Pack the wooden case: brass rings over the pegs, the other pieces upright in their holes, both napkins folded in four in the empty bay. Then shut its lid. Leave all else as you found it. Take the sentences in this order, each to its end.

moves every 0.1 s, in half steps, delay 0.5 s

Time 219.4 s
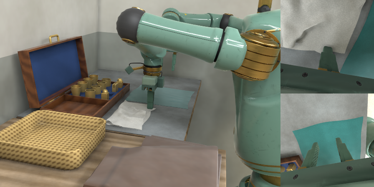C517 R532581603500600500597500476042e599530631 L513604536500600501524499597000e497523471

L499502513
L499502513
L499502513
L499500513
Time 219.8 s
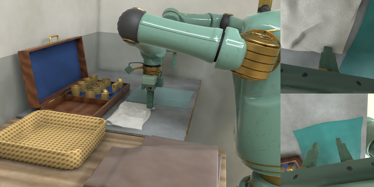C517 R532581603500600500597500476042e599530631 L513604538500600501524499597000e497523472

L499502513
L499502511
L499502511
L499500511
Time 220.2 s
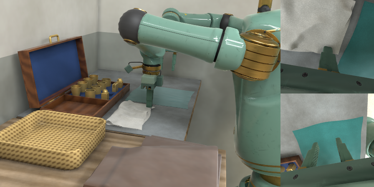C517 R532581603500600500597500476042e599530631 L513604540500600501524499597000e498524474

L499502511
hold
hold
hold
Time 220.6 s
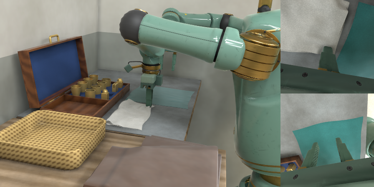C517 R532581603500600500597500476042e599530631 L512604543500600501524499597000e498524476

hold
L500494500
L500484500
L499472496
L496466493500502500510
L488468489500510500507
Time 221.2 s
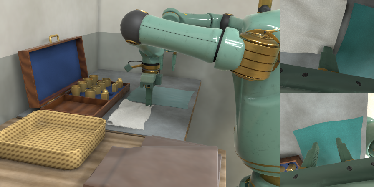C517 R532581603500600500597500476042e599530631 L512604544500600501524499597000e499524477

L483474484500520500509
L477476477500528500500
L471476473498532501504
L469476471499534502500
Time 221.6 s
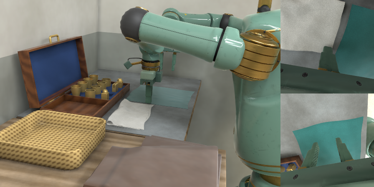C517 R532581603500600500597500476042e599530631 L512599544500600501525499597000e499521476

L467476470499534502504
L466476468500534500500
L468476469500532500503
L471480473498530501500
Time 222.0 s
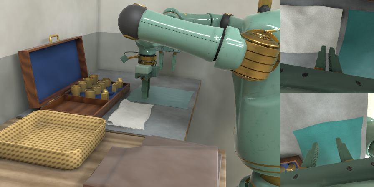C517 R532581603500600500597500476042e599530631 L507594539500600501542499591012e497520470

L477482477498526501500
L481486483500520500500
L488490487500514500500
L493494491
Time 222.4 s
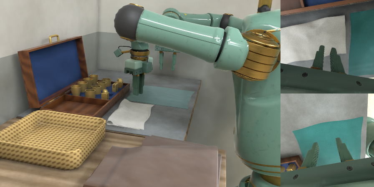C517 R532581603500600500597500476042e599530631 L500589533500600501563499578019e495520463

hold
hold
hold
B501502502
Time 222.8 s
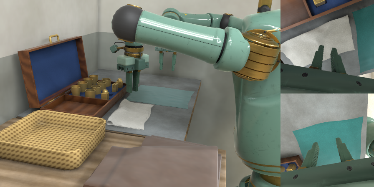C517 R532581603500600500597500476042e599530631 L496586530500600500574500567019e494521458

B505509509
B509517518
B512522523
B512521522
B509515515
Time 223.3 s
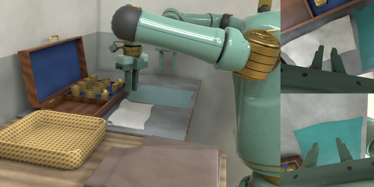C517 R532581603500600500597500477042e599530631 L495586529500600500574500567019e494520458

hold
hold
hold
hold
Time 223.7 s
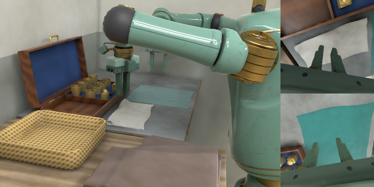C517 R518581592500600500598500482042e583530624 L486586516500600500570500571019e489520445

hold
hold
hold
R503500495500496500500 L502500500500506500503
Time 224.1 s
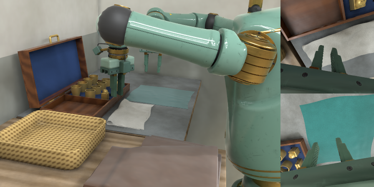C517 R516581590500600500599500483042e580530623 L484586514500600500570500572019e488520443

R504500489502492500500 L500500500500514500500
R505500483504488501500 L500500502500522500500
R506500478504486501500 L502498502500528500500
R507500474504482501500 L502500502500534502500
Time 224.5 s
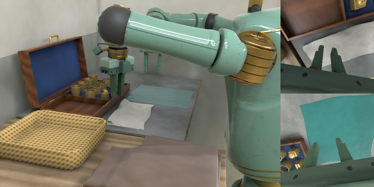C517 R516581590500600500599500483042e580530623 L484586514500600500570500572019e488520443

R507500474504482501500 L502500502500536502500
R507500474504482501500 L502500502500536500503
R507500474504480501500 L500500502500534500500
R506500472504480501500 L501500504500534500500
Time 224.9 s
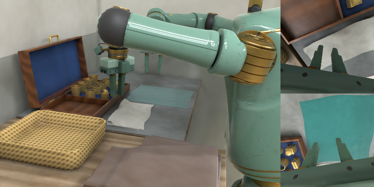C517 R516581587500600502600500491042e579530622 L484586514501600500579500561022e488522443

R507502474504482501500 L502500502500534500500
R507502474504482501500 L502500502500534500500
R507502474504482501500 L501500504500534502503
R507500474504482501500 L501500504500536502500
